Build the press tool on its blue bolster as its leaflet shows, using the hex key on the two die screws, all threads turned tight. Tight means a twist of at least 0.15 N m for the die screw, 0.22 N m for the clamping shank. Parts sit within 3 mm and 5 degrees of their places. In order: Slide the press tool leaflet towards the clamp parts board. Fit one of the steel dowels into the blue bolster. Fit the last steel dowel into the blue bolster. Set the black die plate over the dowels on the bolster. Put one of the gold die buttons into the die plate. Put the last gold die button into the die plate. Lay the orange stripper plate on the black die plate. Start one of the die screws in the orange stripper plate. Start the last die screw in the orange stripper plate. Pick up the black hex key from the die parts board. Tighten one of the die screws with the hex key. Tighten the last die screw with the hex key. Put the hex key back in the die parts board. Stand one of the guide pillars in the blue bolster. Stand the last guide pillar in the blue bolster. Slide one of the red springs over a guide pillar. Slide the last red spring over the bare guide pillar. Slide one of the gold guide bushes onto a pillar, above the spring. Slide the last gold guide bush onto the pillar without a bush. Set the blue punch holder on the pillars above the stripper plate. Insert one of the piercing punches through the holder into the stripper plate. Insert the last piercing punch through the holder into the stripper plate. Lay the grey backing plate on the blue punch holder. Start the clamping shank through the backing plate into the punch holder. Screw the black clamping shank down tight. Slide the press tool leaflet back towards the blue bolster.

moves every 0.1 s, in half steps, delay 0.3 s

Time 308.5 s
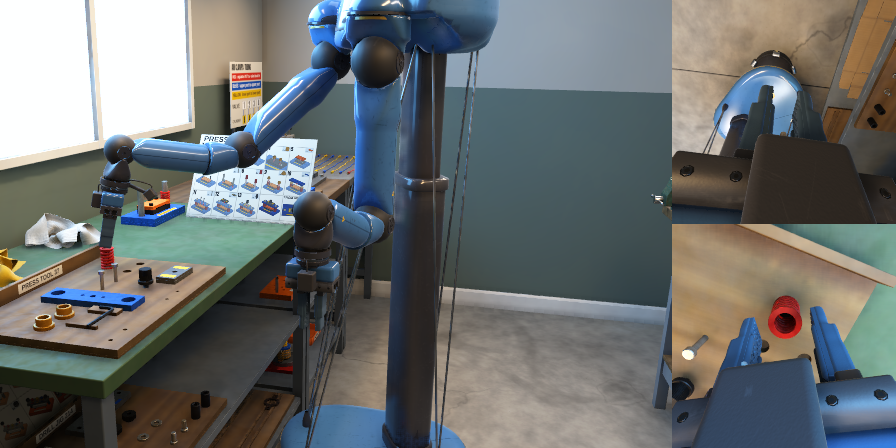C514 R359615628480598494470500595047e437561676 L489630542500600500404500528021e521593612

hold
hold
R500498500500500500460
R502500501500500500460
R500500500500500500460
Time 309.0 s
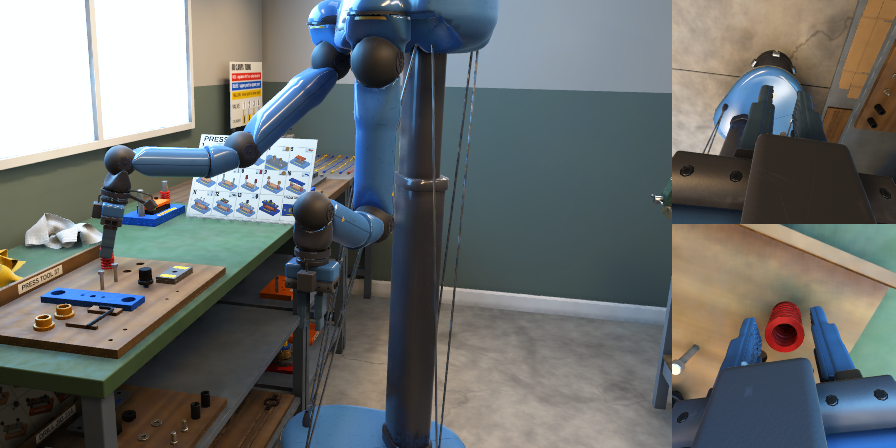C514 R359621628481598494470500595047e437561676 L489630542500600500404500528021e521593612

hold
hold
R502498501499500502467
hold
hold
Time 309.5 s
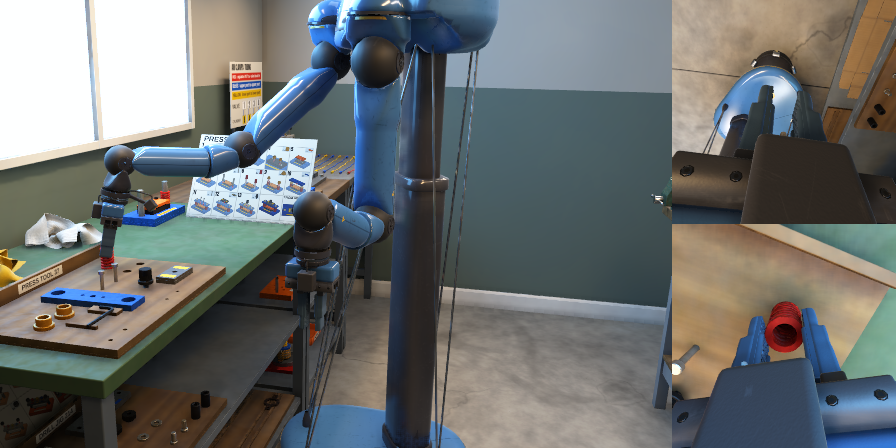C514 R359621628481598494470500595033e437561676 L489630542500600500404500528021e521593612

hold
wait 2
R499488502
R500472504
R497452519
R496438538
